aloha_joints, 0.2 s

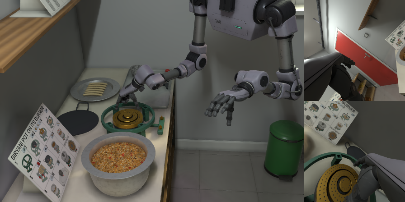R joints 0 -2 91 -30 -66 51, 463 -332 137, 0 0 -100, 70 -71 0, 70, tips 15 -11 123, 26 104 125, 5 44 80, -11 40 66, -27 38 59. L joints -10 15 132 0 -45 0, 497 322 400, 65 17 -74, -76 20 -62, 96, tips 15 12 123, 26 -105 124, 5 -106 125, -16 -106 122, -40 -102 103. Torso joints 587. Base. Camera 1355 1026 1122, -53 -68 -51, -77 63 -4
[-0.176, 0.259, 2.301, -0.004, -0.779, -0.001, 1.00, 0.015, 0.012, 0.123, 0.026, -0.105, 0.124, 0.005, -0.106, 0.125, -0.016, -0.106, 0.122, -0.040, -0.102, 0.103, 0.000, -0.029, 1.594, -0.519, -1.156, 0.890, 0.73, 0.015, -0.011, 0.123, 0.026, 0.104, 0.125, 0.005, 0.044, 0.080, -0.011, 0.040, 0.066, -0.027, 0.038, 0.059, 0.587, 0.000, 0.000, 0.000]

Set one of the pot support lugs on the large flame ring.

[-0.176, 0.259, 2.302, -0.004, -0.779, -0.001, 1.00, 0.015, 0.012, 0.123, 0.026, -0.105, 0.124, 0.005, -0.106, 0.125, -0.016, -0.106, 0.122, -0.040, -0.102, 0.103, 0.001, -0.029, 1.594, -0.519, -1.157, 0.890, 0.74, 0.015, -0.012, 0.123, 0.026, 0.105, 0.124, 0.005, 0.043, 0.074, -0.011, 0.040, 0.065, -0.027, 0.038, 0.059, 0.587, 0.000, 0.000, 0.000]
